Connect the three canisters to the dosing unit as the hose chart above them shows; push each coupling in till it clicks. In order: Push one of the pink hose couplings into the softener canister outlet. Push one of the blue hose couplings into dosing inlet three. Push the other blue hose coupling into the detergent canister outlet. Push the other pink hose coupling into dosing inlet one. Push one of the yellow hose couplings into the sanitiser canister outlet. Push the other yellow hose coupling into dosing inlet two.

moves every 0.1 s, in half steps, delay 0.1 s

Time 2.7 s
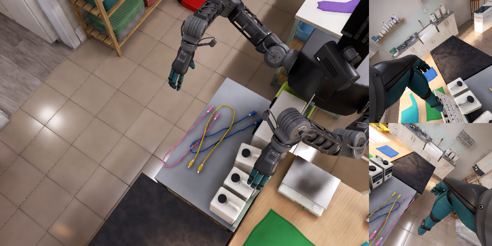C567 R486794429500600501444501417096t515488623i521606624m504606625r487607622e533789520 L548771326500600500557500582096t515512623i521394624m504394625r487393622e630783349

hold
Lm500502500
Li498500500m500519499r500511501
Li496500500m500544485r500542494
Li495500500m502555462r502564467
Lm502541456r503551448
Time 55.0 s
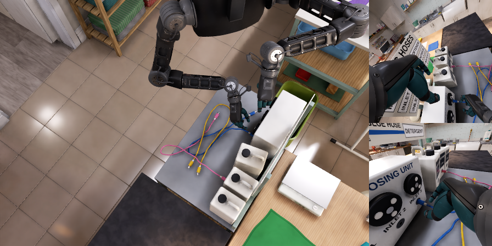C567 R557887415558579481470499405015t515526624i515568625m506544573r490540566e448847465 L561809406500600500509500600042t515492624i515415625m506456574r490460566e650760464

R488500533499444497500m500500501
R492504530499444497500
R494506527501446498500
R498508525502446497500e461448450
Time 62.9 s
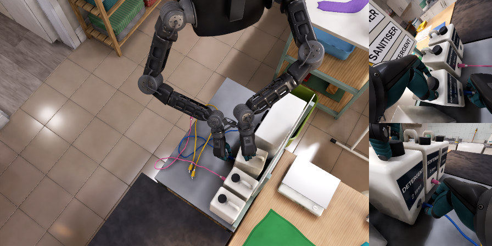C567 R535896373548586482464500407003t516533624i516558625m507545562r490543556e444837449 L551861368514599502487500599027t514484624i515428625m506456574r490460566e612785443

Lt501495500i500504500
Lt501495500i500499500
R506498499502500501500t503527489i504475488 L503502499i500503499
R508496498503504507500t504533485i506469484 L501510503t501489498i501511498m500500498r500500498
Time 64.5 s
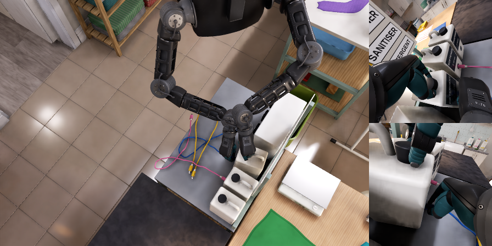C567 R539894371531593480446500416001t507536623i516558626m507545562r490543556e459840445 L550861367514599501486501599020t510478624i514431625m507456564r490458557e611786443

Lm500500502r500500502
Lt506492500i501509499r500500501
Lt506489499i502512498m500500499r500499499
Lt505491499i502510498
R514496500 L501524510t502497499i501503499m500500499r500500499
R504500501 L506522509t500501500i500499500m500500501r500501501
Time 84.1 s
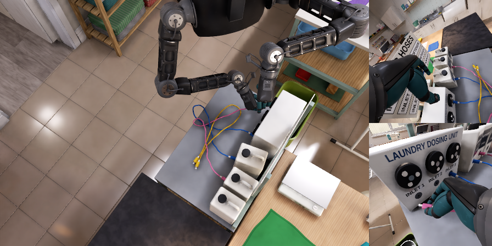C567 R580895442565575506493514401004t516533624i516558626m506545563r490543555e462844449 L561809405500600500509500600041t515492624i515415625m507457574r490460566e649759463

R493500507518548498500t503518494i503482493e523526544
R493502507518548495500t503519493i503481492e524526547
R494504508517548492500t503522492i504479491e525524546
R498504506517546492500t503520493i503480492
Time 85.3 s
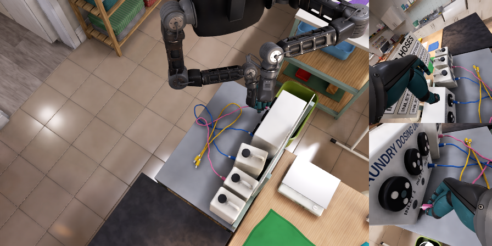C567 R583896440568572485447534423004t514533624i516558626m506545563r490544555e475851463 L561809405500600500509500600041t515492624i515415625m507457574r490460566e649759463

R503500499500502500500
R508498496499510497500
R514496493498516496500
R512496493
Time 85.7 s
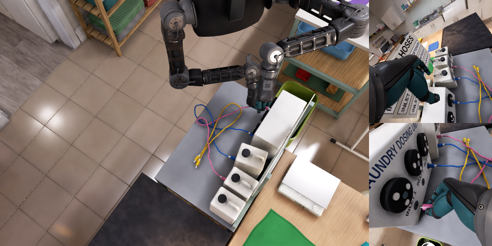C567 R584896439568571481442534426003t513533624i516558626m506545563r490544555e477852465 L561809405500600500509500600041t515492624i515415625m507457574r490460566e649759463

R508498496500504500500
R503500495
R507500497e507498493
R508500496
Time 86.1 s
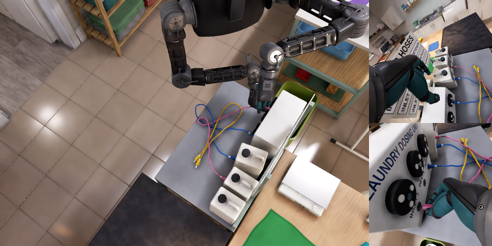C567 R585896438567571479441534427003t513533624i516558626m506545563r490544555e479851465 L561809405500600500509500600041t515492624i515415625m507457574r490460566e649759463

R508498496t503512497i502486495
Rt503515496i503483494
Rt503517495i503481493
R506500499t503519494i503478491
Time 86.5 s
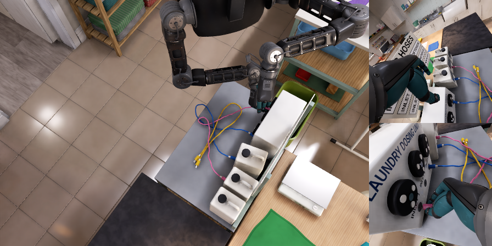C567 R586895438567571479441534427003t513534624i517559627m506545563r490544555e480851464 L561809405500600500509500600041t515492624i515415625m507457574r490460566e649759463

Rt504521493i503476490
Rt505525490i505472487
R509500501498510499500t506533485i507465481
R515500503499520497500t507534484i508464480
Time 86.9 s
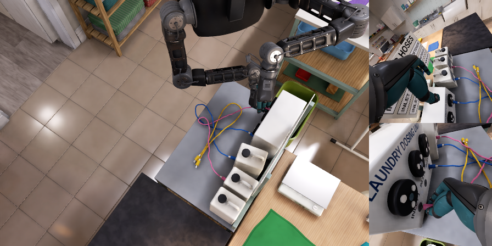C567 R586896438566571477439534428002t511535624i516558626m506545563r490544555e481852465 L561809405500600500509500600041t515492624i515415625m507457574r490460566e649759463

R518498502499516497500
R518496498
R521494495
R523494494
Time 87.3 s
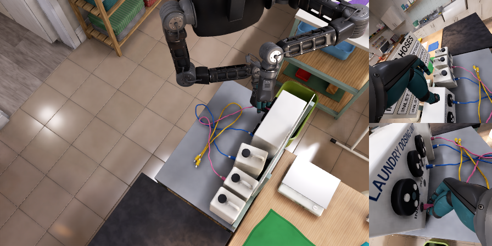C567 R587896438565571472434534433001t511536623i516559626m506545563r490544555e485852467 L560809405500600500509500600041t515492624i515415625m507457574r490460566e649759463

R527492492
R531490490
R532490488
R532492488
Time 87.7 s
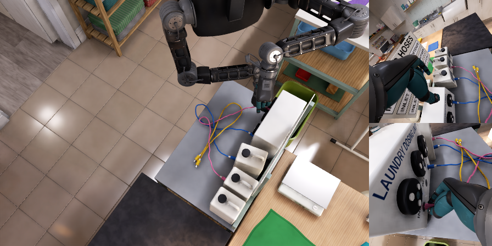C567 R590895437564571472433534433000t508537623i515560627m506545563r490544555e487851467 L560809405500600500509500600041t515492624i515415625m507457574r490460566e649759463

Ri508461479
hold
hold
R515496496
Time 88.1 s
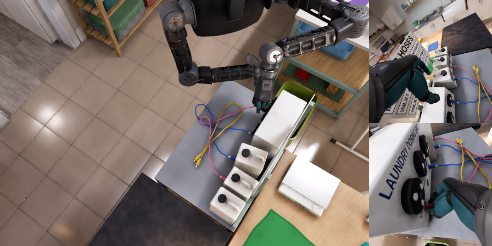C567 R590895437564572472433534434000t507538622i515560627m506545563r490544555e488851467 L560809405500600500509500600041t515492624i515415625m507457574r490460566e649759463

R506500502e490498493
R497502505
R490504508
R490504508
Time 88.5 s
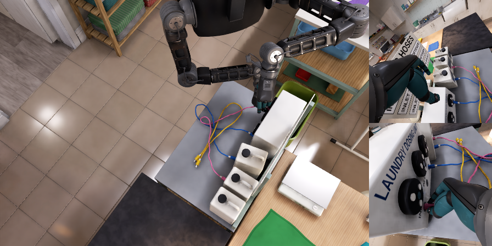C567 R589895437565570472434534433000t510537623i516560627m506545563r490544555e485851467 L561808404500600500509500600041t515492624i515415625m507457574r490460566e649759463

hold
R493502507
hold
Rt508531486i506463481
R494502506t507522491i505471486m500500502r500499502
R497502505t505504498i500492495m500499507r500499505
Rt505491501i499507499m500500507r500497508
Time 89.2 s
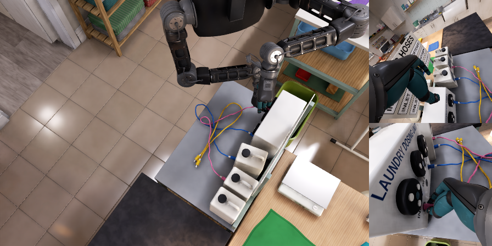C567 R589895437566570472434534433001t510536623i516559627m506545564r490543556e485851467 L561808404500600500509500600041t515492624i515415625m507457574r490460566e649759463

Rt505490501i499510499m500499509r500499506
R497498501t504490501i499510500r500499505
R496494499t501495501i499506500r500499504
R479482503t500499500i500501500
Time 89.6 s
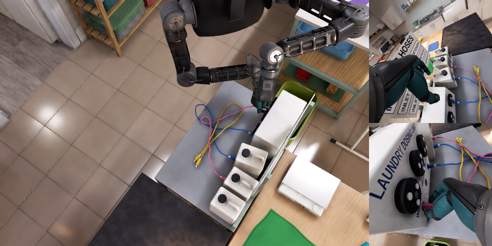C567 R588895438566570472435535433016t516525624i515569625m506543574r490541564e484852467 L561809405500600500509500600041t515492624i515415625m507457574r490460566e649759463

R458468505i500499500
R437464489498512503500i500498500e460502495
R426468470497526508500e468506512
R423472453496534509500e477508528
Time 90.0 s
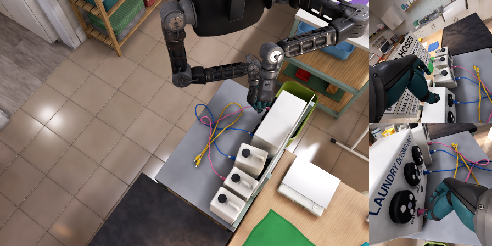C567 R578889436562571468430533436015t516525624i515568625m506543574r490540567e476852467 L561809405500600500509500600041t515492624i515415625m507457574r490460566e649759463

R421478449496538509500r500500499e483510537
R420478446496538509500e487508537
R420478446496538509500e494508542
R420480446495538511500e498506532
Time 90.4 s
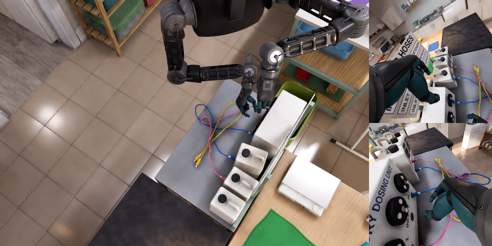C567 R560883424547574451414526457015t516525624i515568625m506543574r490540566e473854475 L561808405500600500509500600041t515492624i515415625m507457574r490460566e649759463

R420484446495538511500e504506529
R420490444495538511500e507504522
R419498445498538511500e513504523
R420504444499538512500e514502512
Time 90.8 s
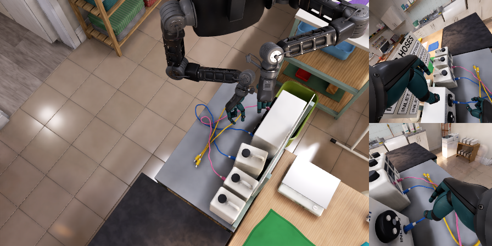C567 R542880412525575439403518482015t516525624i515568625m506543574r490540566e474855481 L561809405500600500509500600041t515492624i515415625m507457574r490460566e649759463

R421512445502538511500e510498492
R421516442502536511500e516498491
R421520442502536511500e524500497
R422524448502536511500e522498486
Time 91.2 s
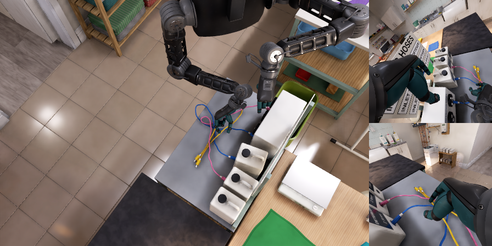C567 R524883399502577436401510509015t516525624i515568625m506543574r490540566e478855480 L561808404500600500509500600041t515492624i515415625m507457574r490460566e649759463

R423522446502536511500e514494468
R424522444502536511500e512492460
R431522449502532508500e512490457
R447530460501522506500
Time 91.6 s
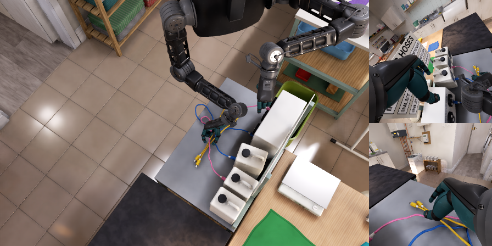C567 R506888387479577440407502536015t516525624i515568625m506543574r490540566e481853472 L561809405500600500509500600041t515492624i515415625m507457574r490460566e649759463

R465536469501514503500
R483534482
R495524489
R498514496
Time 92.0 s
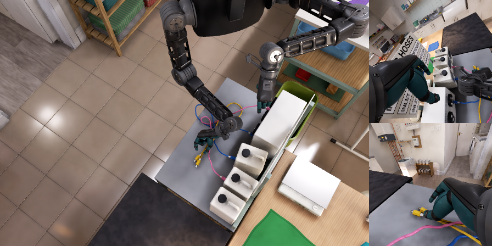C567 R500895382472577443410500544015t516525624i515568625m506543574r490540566e482852468 L561809405500600500509500600041t515492624i515415625m507457574r490460566e649759463

hold
hold
hold
R493506481499498502500
